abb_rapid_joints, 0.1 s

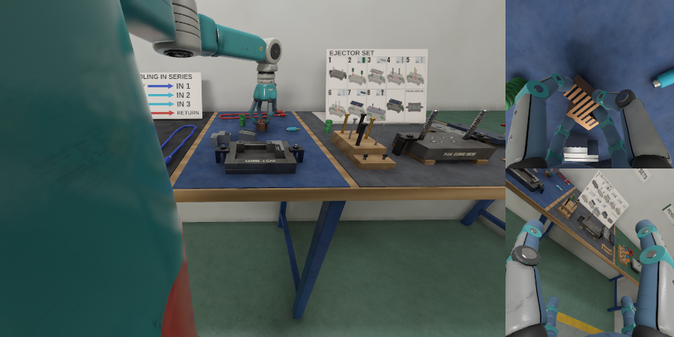R joints 19 43 36 131 -79 90 -98, 370 -309 329, 53 78 -33, 82 -58 -5, 126, tips 0 -73 123, 72 0 123, 0 72 123, -72 0 123. L joints 52 66 -48 49 -98 84 -19, 504 600 36, -1 0 -100, 99 -17 -1, 34, tips 0 13 123, 34 0 123, 0 -35 123, -14 0 123. Torso joints 464. Base. Head 58 32. Camera 125 76 229, 45 72 -53, 85 -53 0
T_ROB_R: MoveAbsJ [18.8,43.2,36.5,130.6,-78.8,89.6,-98.0], vmax, fine, tool0;
T_ROB_R: g_MoveTo 126.1;
T_ROB_R: Set_thumb [0.0,-72.6,123.2];
T_ROB_R: Set_index [72.4,0.0,123.3];
T_ROB_R: Set_middle [0.0,72.4,123.3];
T_ROB_R: Set_ring [-72.4,0.0,123.3];
T_ROB_L: MoveAbsJ [51.8,66.0,-47.6,49.3,-98.4,84.4,-18.6], vmax, fine, tool0;
T_ROB_L: g_MoveTo 34.3;
T_ROB_L: Set_thumb [0.0,12.6,122.8];
T_ROB_L: Set_index [34.3,0.0,122.9];
T_ROB_L: Set_middle [0.0,-35.2,123.1];
T_ROB_L: Set_ring [-13.6,0.0,123.0];
Set_torso [463.9];
Set_base [0.0,0.0,0.0];
Set_head [57.9,32.0];

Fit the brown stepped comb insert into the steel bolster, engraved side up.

T_ROB_R: MoveAbsJ [18.7,43.2,36.7,130.7,-78.6,89.6,-97.9], vmax, fine, tool0;
T_ROB_L: MoveAbsJ [49.5,72.8,-45.7,63.0,-97.2,85.3,-7.3], vmax, fine, tool0;
T_ROB_L: g_MoveTo 19.8;
T_ROB_L: Set_thumb [0.0,1.2,117.2];
T_ROB_L: Set_index [14.8,0.0,116.9];
T_ROB_L: Set_middle [0.0,-15.7,117.1];
T_ROB_L: Set_ring [3.4,0.0,113.0];
Set_base [-0.2,0.0,0.0];
Set_head [57.8,32.0];
